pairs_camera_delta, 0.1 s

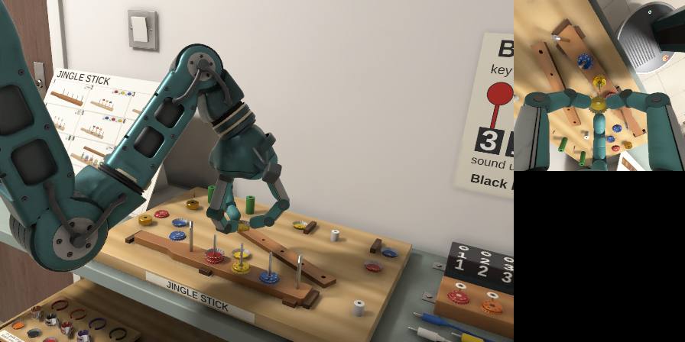R -26 87 684, -5 94 33, -100 -7 5, 25, tips 0 -22 135, 17 10 136, -18 10 136. Base. Camera 414, 5 -94 -33

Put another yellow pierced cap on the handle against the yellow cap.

position x=+1 y=+11 z=-4 grip=-15 thumb thumb_x=+0 thumb_y=+2 thumb_z=-1 index index_x=-4 index_y=-2 index_z=-3 middle middle_x=+3 middle_y=-2 middle_z=-2 | base forward=+0 left=+0 turn_left=+0.0
